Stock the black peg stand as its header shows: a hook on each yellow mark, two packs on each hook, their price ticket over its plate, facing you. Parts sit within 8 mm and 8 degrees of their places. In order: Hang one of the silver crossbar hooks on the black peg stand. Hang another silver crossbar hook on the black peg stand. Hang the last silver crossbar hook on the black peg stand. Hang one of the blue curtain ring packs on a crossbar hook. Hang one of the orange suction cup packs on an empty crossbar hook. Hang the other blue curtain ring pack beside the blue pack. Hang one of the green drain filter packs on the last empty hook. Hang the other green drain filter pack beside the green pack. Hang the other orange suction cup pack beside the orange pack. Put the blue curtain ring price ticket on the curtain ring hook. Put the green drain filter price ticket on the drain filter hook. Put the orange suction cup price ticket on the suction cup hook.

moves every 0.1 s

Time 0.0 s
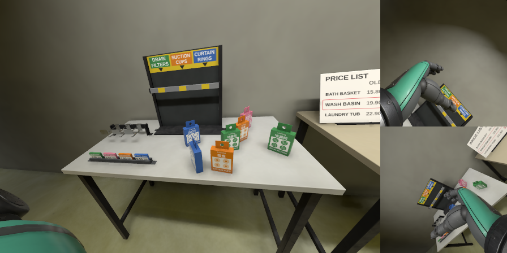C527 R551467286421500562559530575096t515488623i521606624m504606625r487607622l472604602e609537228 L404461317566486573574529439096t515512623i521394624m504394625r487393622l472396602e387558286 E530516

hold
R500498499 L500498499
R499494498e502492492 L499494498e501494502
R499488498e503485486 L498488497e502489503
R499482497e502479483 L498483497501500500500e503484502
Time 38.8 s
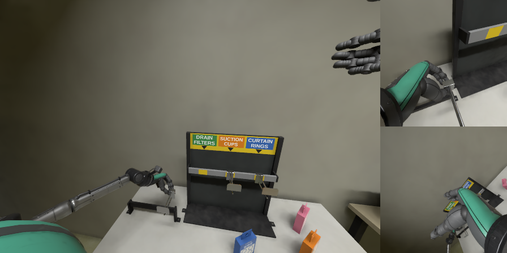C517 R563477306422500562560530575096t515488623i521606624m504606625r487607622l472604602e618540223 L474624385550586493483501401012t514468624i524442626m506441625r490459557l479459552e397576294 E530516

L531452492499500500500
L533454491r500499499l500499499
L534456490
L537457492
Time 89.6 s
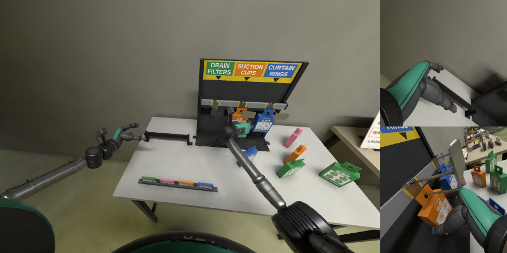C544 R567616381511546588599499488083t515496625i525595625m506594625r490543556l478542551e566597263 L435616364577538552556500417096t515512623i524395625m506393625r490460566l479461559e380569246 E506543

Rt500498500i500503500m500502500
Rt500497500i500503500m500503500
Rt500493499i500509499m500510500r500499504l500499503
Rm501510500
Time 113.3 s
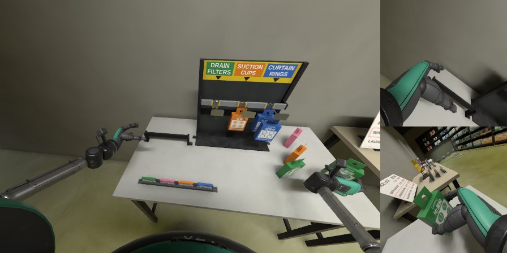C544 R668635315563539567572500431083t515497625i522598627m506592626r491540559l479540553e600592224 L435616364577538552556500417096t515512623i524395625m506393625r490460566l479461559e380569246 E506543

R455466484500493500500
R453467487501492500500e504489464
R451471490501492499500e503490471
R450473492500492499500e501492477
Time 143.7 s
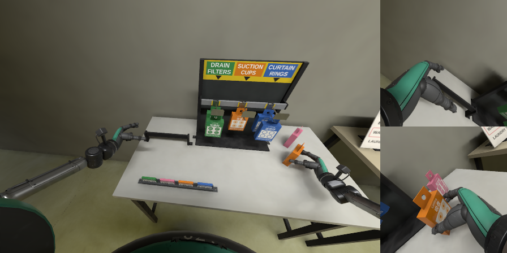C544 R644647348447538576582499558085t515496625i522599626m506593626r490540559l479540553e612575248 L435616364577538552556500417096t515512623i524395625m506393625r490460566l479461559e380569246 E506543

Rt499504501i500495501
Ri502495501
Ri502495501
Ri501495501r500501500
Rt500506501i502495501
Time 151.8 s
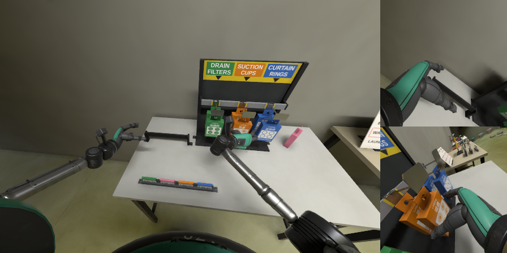C544 R565615363524544586596501473096t515488623i524606624m506606625r490541566l479539559e573599258 L435616364577538552556500417096t515512623i524395625m506393625r490460566l479461559e380569246 E506543

R498498486
R497497482
R498498484
R499499489
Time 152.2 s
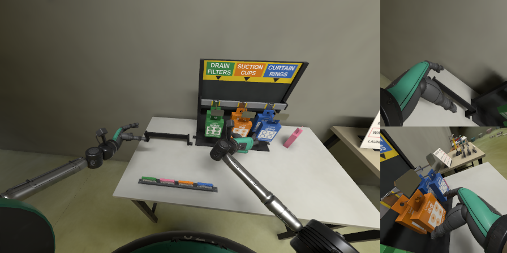C544 R564614357524544586596501473096t515488623i524606624m506606625r490541566l479539559e574600253 L435616364577538552556500417096t515512623i524395625m506393625r490460566l479461559e380569246 E506543

R500499495
R499499499500500501500
hold
R500500500
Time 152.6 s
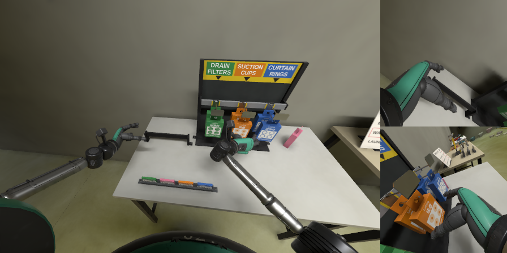C544 R564614356524544586596502473096t515488623i524606624m506606625r490541566l479539559e574600252 L435616364577538552556500417096t515512623i524395625m506393625r490460566l479461559e380569246 E506543

Re503499502
hold
hold
R499507496500498498500t500503501i500494501m500497500
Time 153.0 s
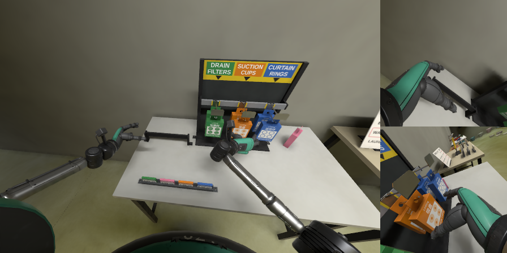C544 R564614356524544586596502473096t515488623i524606624m506606625r490541566l479539559e575600253 L435616364577538552556500417096t515512623i524395625m506393625r490460566l479461559e380569246 E506543

R497516491500495496500t500508501i500489501m500492500
R495528482501491494500t500512501i500486501m500488500
R494535476503488492500t500512501i500488500m500488500
R493537472504485492500t500511500i500489500m500488500e523499472
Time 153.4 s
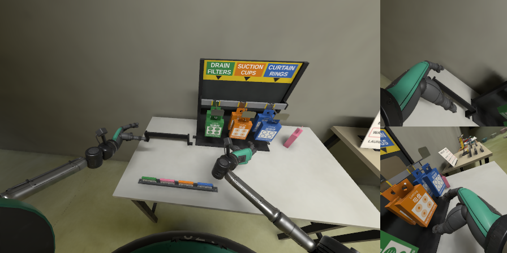C544 R562626349516540590599493485076t515501625i523590626m506593625r490541566l479539559e579601245 L435616364577538552556500417096t515512623i524395625m506393625r490460566l479461559e380569246 E506543

R492533472504482493500t500511500i500489500m500488500
R492527473504481495500t500511500i500488500m500488500
R491521475505481496500t500511500i500488500m500488500
R491515477505481497500t500510500i500488500m500488500
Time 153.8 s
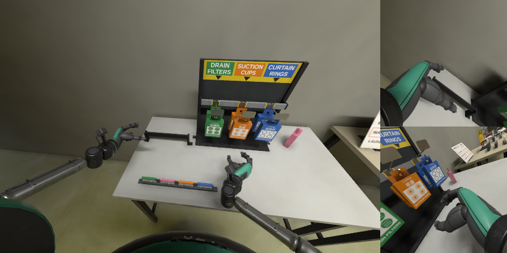C544 R557635339495534594598485511048t515514625i523575626m506578625r490541566l479539559e589599235 L435616364577538552556500417096t515512623i524395625m506393625r490460566l479461559e380569246 E506543

R491512479504481498500t500510500i500489500m500488500
R492508480504480499500t500510500i500494500m500490500
R491504481503480500500t500510500i500496500m500495500
R492501482503480500500t500501499i500497499m500498499
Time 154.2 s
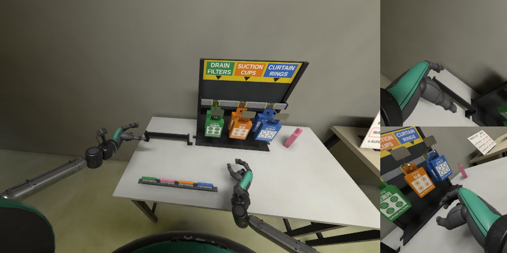C544 R552638331470529591592483536027t515525625i523567626m506567625r490541566l479539559e598593230 L435616364577538552556500417096t515512623i524395625m506393625r490460566l479461559e380569246 E506543

R491498483502480501500t501505499i500495499m500496499r500500499l500500499e524480496
R491496484502480501500t501500500i500499500m501500500r499500500l501500500e524478498
R490494484501480501500t501506499i500499500m500498500
R491492485501480501500t501510498i500497499m500497499r500500497l500500498
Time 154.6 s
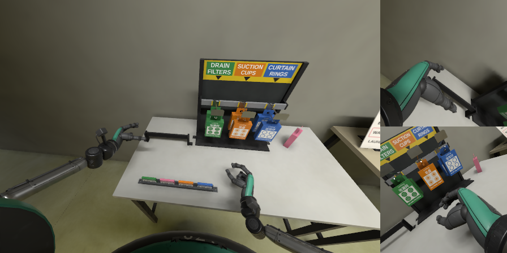C544 R547637324446527580578482559022t516528624i523564625m506566625r490540566l479539559e607585228 L435616364577538552556500417096t515512623i524395625m506393625r490460566l479461559e380569246 E506543

R491491485500480501500t500501500i500501500m500499500r500500501l500500501
R491489485499480501500t499498501i500502501m500501501r500500501l500500501
R490488484498480500500m500502501
R490487485498480499500
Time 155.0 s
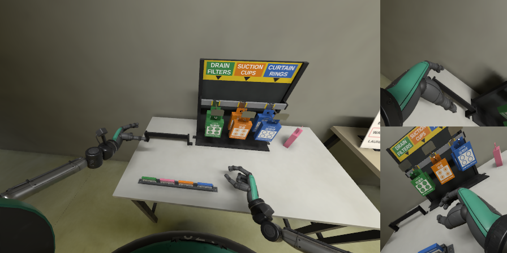C544 R543632317426528561559484579022t515528624i524565626m506565625r490540566l479539560e615576228 L435616364577538552556500417096t515512623i524395625m506393625r490460566l479461559e380569246 E506543

R490487485498480499500
R490487484497480498500
R490487484496481497500
R490488484495481496500
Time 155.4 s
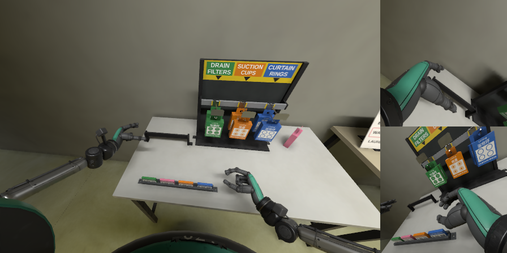C544 R538627310414533538535486593023t515528624i524565626m506566625r490540566l479539560e621566228 L435616364577538552556500417096t515512623i524395625m506393625r490460566l479461559e380569246 E506543

R491489484495481495500
R492490484494482493500
R492492485494483492500
R493494486494484490500
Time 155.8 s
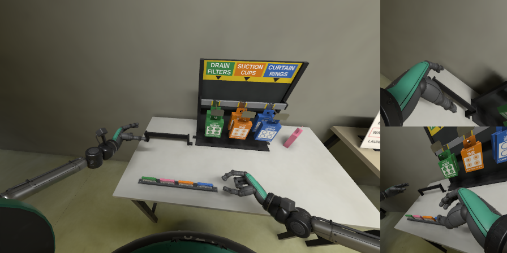C544 R534624303411544513510492599023t515528624i524565626m506566625r490540566l479539560e624557228 L435616364577538552556500417096t515512623i524395625m506393625r490460566l479461559e380569246 E506543

R494497487494485488500
R495501489495487486500
R495504491495489485500
R492504493497491488500e497510491
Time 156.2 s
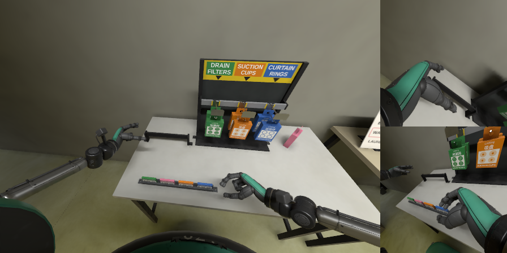C544 R533626298421561494492499600023t515528624i524565626m506566625r490540566l479539560e625553228 L435616364577538552556500417096t515512623i524395625m506393625r490460566l479461559e380569246 E506543

R495504497498495490500e494520482
R500506500499498491500e493521481
R503506503499499490500
R498508506500500488500
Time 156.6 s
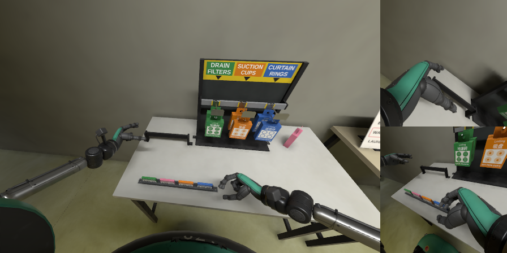C544 R533628298430571491489502599023t515528624i524565626m506566625r490540566l479539560e623560222 L435616364577538552556500417096t515512623i524395625m506393625r490460566l479461559e380569247 E506543

R495515512501502485500
R490521517502506484500
R486523521502511485500
R483522518502514488500
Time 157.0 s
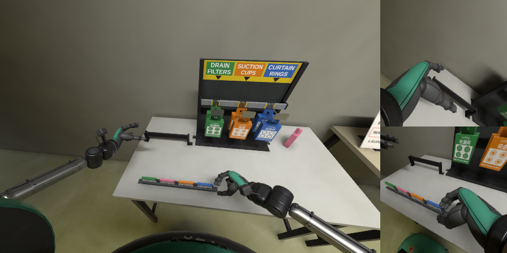C544 R529637305445584498500503600023t515528624i524565626m506566625r490540566l479539560e613578218 L435616364577538552556500417096t515512623i524395625m506393625r490460566l479461559e380569246 E506543

R484518514502513492500
R487513508501509496500
R491508504500505498500
R496504502500503499500
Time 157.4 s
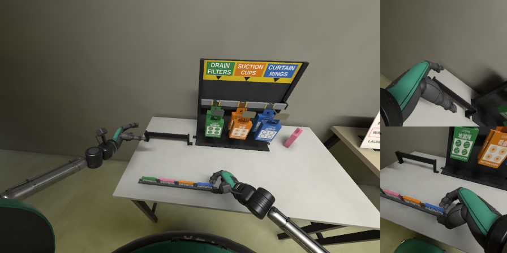C544 R525643308450587505512502599023t515528624i524565626m506566625r490540566l479539560e600591215 L435616364577538552556500417096t515512623i524395625m506393625r490460566l479461559e380569246 E506543

hold
hold
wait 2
R495506504502499500500
R491512507504499500500
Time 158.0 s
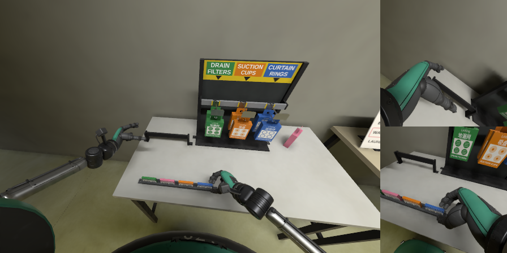C544 R524643309450587506512501599023t515528624i524565626m506566625r490540566l479539560e598592214 L435616364577538552556500417096t515512623i524395625m506393625r490460566l479461559e380569246 E506543

R487516509504499500500
R486515508
R489512507
R492507504
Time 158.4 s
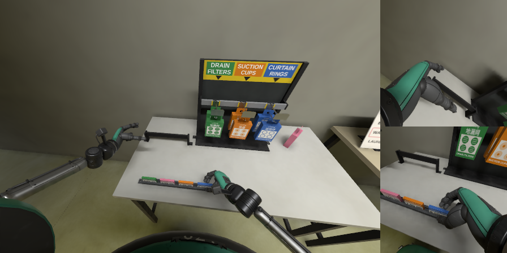C544 R519649312450586508511497599023t515528624i524565626m506566625r490540566l479539560e592597216 L435616364577538552556500417096t515512623i524395625m506393625r490460566l479461559e380569246 E506543

R497503502
hold
hold
R500500500
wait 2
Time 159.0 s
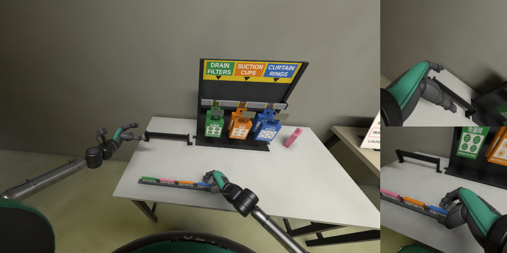C544 R518650313450586508511497599023t515528624i524565626m506566625r490540566l479539560e591598217 L435616364577538552556500417096t515512623i524395625m506393625r490460566l479461559e380569246 E506543

Rt500506500i500494500m500495500
hold
Ri500493500m500495500
Rt500505500i500493499m500495500
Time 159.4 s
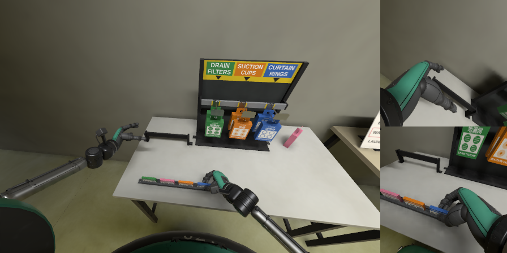C544 R518650313450586508512497599011t515534624i524559626m506560625r490540566l479539560e591598217 L435616364577538552556500417096t515512623i524395625m506393625r490460566l479461559e380569246 E506543

Rt500504500i500493500m500495500
Rt500504500i500494500m500495500
Rt500499500i500499500m500495500
Rt500503499i499496498m500499499
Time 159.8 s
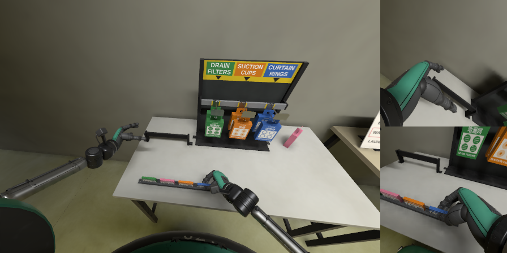C544 R518650313450586508512497599007t515533625i524555626m506556626r490540566l479539560e591598217 L435616364577538552556500417096t515512623i524395625m506393625r490460566l479461559e380569246 E506543

Rt501509497i499494498m500498498r500500499l500500499
Rt501516495i499492497m500496497r500500497l500500497
Rt502518494i498492497m500494497l501500497
Ri498491497r500500497
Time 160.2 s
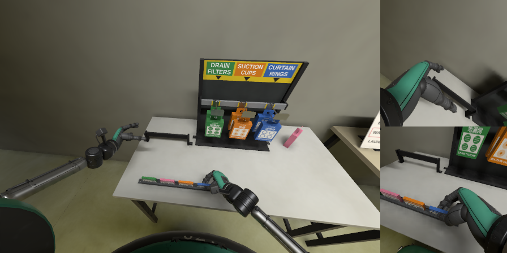C544 R518650313450586508512497599005t515536624i524555626m507556625r490540564l479539557e591598217 L435616364577538552556500417096t515512623i524395625m506393625r490460566l479461559e380569246 E506543

R500496500t501516495r500500497l501501497
R500488500
R503479501501499500500r500500497
R509472503r500501497l500500498
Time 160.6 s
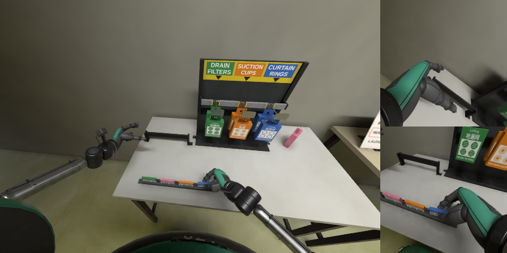C544 R519645313450586509511496599004t515536625i525554626m507556625r490540560l479540555e592597217 L435616364577538552556500417096t515512623i524395625m506393625r490460566l479461559e380569246 E506543

R519466507
R530462513499500500500
R537459517t503516495r500501497l500501498e536472516
R540458518
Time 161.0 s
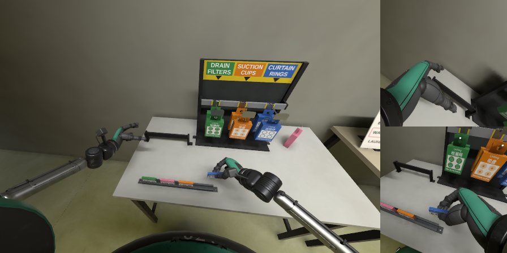C544 R531629318450586508511497599004t515536625i525554626m507556625r490542557l478541552e603589221 L435616364577538552556500417096t515512623i524395625m506393625r490460566l479461559e380569246 E506543

R540458518
R539458518
R539459518499500500500r500501499l500501499
R539458519
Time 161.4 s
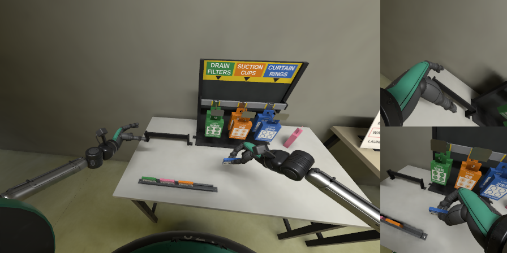C544 R547612325450586508511497599004t515536625i525554626m507556625r490542556l478542551e616575225 L435616364577538552556500417096t515512623i524395625m506393625r490460566l479461559e380569246 E506543

R539458519
R539458519
R539459519499501500500
R539459520
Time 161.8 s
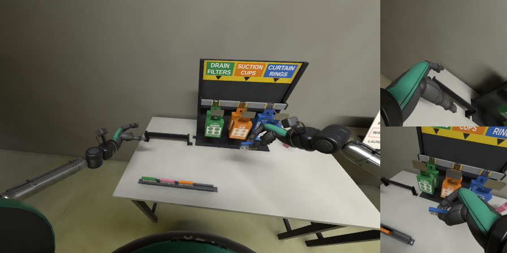C544 R563595333450586508512498599004t515536625i525554626m507556625r490543556l478542551e623561228 L435616364577538552556500417096t515512623i524395625m506393625r490460566l479461559e380569246 E506543

R539459520
R539459521
R540460522
R540461523
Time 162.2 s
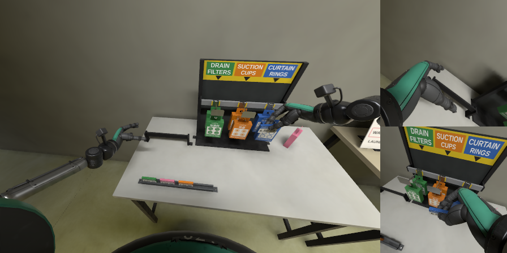C544 R579579341450586507512498599004t515536625i525554626m507556625r490543556l478542551e624556232 L435616364577538552556500417096t515512623i524395625m506393625r490460566l479461559e380569246 E506543

R540463524t504516494i497491496
R540465526
R537474527
R530487525
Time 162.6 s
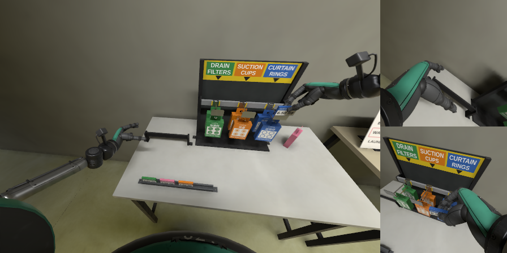C544 R594567351450586507511498599004t515536624i524554626m507556625r490543556l478542551e622558243 L435616364576538552556500417096t515512623i524395625m506393625r490460566l479461559e380569246 E506543

R520498520499501500500
R510503512
R503504505
hold
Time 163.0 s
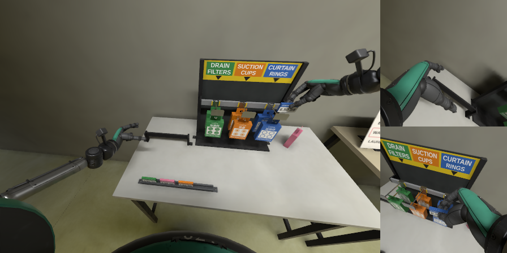C544 R598568355450586507512499599004t515536624i524554626m507556625r490543556l478542551e620559249 L435616364577538552556500417096t515512623i524395625m506393625r490460566l479461559e380569246 E506543

hold
hold
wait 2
R500503500501501500500
R501507500501503500500
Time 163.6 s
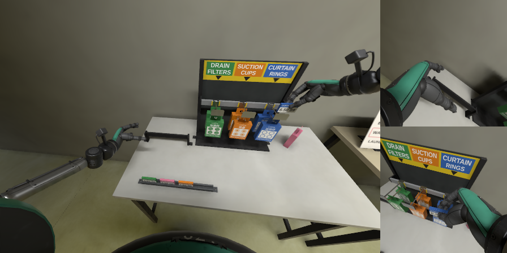C544 R598568355450586507513499599004t515536624i524554626m507556625r490543556l478542551e620559249 L435616364577538552556500417096t515512623i524395625m506393625r490460566l479461559e380569246 E506543

R501511501501505501500
R501511501501505501500
R500510502
R500507503
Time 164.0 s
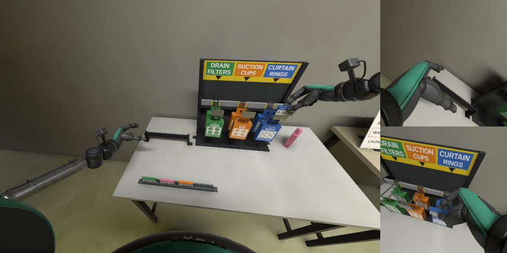C544 R599572356450586511518498598004t515536624i524554626m507556625r490543556l478542551e620560247 L435616364577538552556500417096t515512623i524395625m506393625r490460566l479461559e380569246 E506543

R500507504
R501507502
R500508501
R500509500
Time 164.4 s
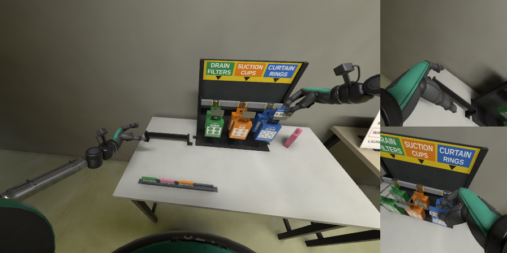C544 R599575357450586511518498598004t516536624i525555626m507556625r490543556l478542551e620561247 L435616364577538552556500417096t515512623i524395625m506393625r490460566l479461559e380569246 E506543

R500510500
R500510500
R500509500
R500506500
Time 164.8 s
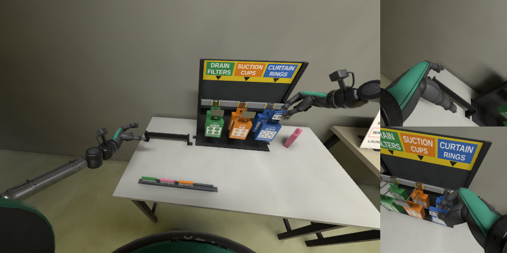C544 R599579357450586511518498598004t516536624i524555626m507556625r490543556l478542551e620562246 L435616364577538552556500417096t515512623i524395625m506393625r490460566l479461559e380569246 E506543

R500503500
hold
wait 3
Rt501508498i499495499m499497499
Rt500499500i500499500m500499500
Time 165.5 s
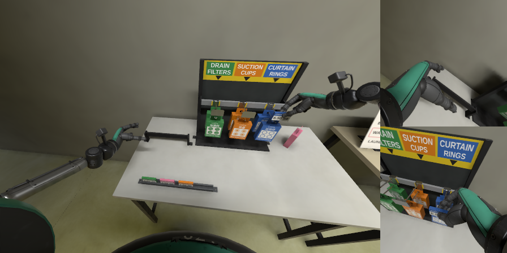C544 R599580357450586511518498598005t516536624i525555626m507556625r490543556l478542551e620563246 L435616364577538552556500417096t515512623i524395625m506393625r490460566l479461559e380569246 E506543

Ri500501500m500501500
Rt500499500i500502500m500502500
Rt500499500i500503500m500503500
Rt500498500i500503500m500503500
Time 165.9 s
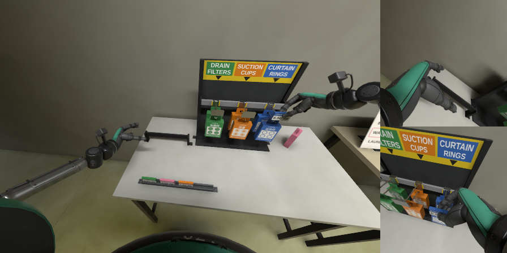C544 R599580357450586511518498598009t516534625i525557626m507558625r490543556l478542551e620563246 L435616364577538552556500417096t515512623i524395625m506393625r490460566l479461559e380569246 E506543

R500500500t500492499i499510499m500508499r500500503l500498503
Rt500493500m500507500r500499503l500499503
Rt500496500i499507499r500498507l500499503
Ri500502500r500499504l501499505
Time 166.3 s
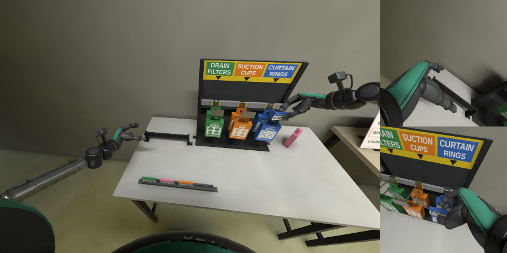C544 R599580357450586511518498598024t515527624i524566625m507566625r490541559l478541554e619563246 L435616364577538552556500417096t515512623i524395625m506393625r490460566l479461559e380569246 E506543

R501495500r500499503
R504488499m499500500r500500502l501499504
R499478495l501499503
R488469488r500500502l500500502
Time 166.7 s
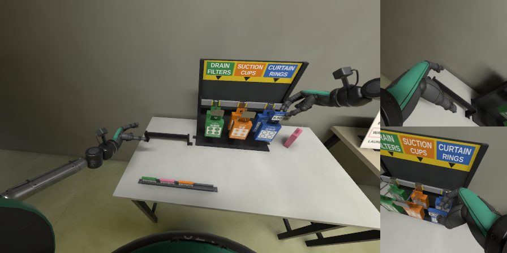C544 R599576356449586511518498598024t515527625i524566626m506566625r490541563l479539558e620561246 L435616364577538552556500417096t515512623i524395625m506393625r490460566l479461559e380569246 E506543

R471471483499499500500r500500502l500500501
R457483480
R449501482500499500500r500500502
R447515485500499500500
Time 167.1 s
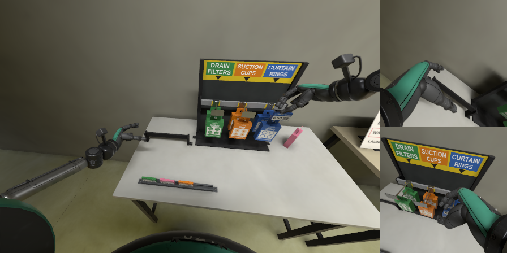C544 R584569349450586511518498598024t515527625i524566626m506566625r490541565l479539559e622559242 L435616364577538552556500417096t515512623i524395625m506393625r490460566l479461559e380569247 E506543

R449524488
R450528489500499500500
R451531490
R452533490500499500500
